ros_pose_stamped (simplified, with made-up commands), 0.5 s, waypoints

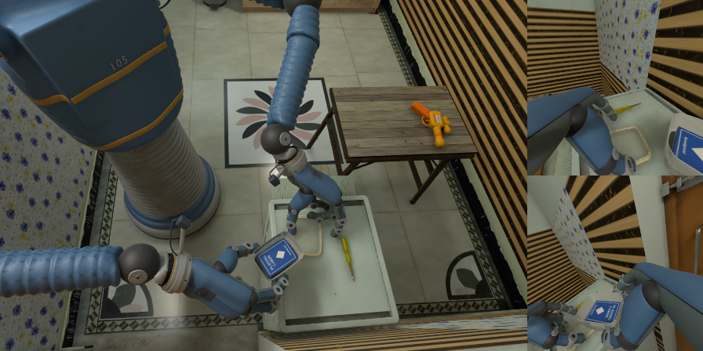R 827 -128 1056, 16 75 -65, 98 -20 1, 77, tips 27 21 198, 42 125 200, 11 123 200, -19 69 90. L 857 72 978, 30 -38 -87, -79 -61 0, 67, tips 39 -10 198, 37 -140 200, 9 -66 155, -18 -64 106. Camera 883 -264 1835, -27 38 -89, 76 65 5
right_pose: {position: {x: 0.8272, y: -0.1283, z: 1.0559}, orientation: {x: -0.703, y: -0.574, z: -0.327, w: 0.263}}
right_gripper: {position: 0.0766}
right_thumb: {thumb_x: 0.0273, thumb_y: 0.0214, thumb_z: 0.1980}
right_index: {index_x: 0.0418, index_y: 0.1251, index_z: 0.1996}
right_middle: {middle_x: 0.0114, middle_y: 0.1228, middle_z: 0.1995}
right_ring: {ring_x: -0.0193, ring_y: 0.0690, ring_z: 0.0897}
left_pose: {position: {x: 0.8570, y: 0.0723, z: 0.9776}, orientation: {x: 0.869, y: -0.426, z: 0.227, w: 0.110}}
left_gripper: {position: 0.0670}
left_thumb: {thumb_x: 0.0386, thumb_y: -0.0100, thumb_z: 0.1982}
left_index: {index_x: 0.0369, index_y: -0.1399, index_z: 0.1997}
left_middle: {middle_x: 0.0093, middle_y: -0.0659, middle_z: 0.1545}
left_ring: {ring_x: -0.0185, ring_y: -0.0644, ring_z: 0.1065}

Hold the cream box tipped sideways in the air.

right_pose: {position: {x: 0.8250, y: -0.0955, z: 1.0842}, orientation: {x: -0.679, y: -0.677, z: -0.203, w: 0.196}}
right_gripper: {position: 0.0616}
right_thumb: {thumb_x: 0.0297, thumb_y: 0.0490, thumb_z: 0.1947}
right_index: {index_x: 0.0405, index_y: 0.1107, index_z: 0.1978}
right_middle: {middle_x: 0.0110, middle_y: 0.1091, middle_z: 0.1965}
right_ring: {ring_x: -0.0193, ring_y: 0.0690, ring_z: 0.0896}
left_pose: {position: {x: 0.8390, y: 0.0849, z: 1.0556}, orientation: {x: 0.820, y: -0.425, z: 0.343, w: 0.168}}
left_gripper: {position: 0.0668}
left_thumb: {thumb_x: 0.0383, thumb_y: -0.0101, thumb_z: 0.1981}
left_index: {index_x: 0.0372, index_y: -0.1400, index_z: 0.1992}
left_middle: {middle_x: 0.0094, middle_y: -0.0666, middle_z: 0.1643}
left_ring: {ring_x: -0.0185, ring_y: -0.0644, ring_z: 0.1066}
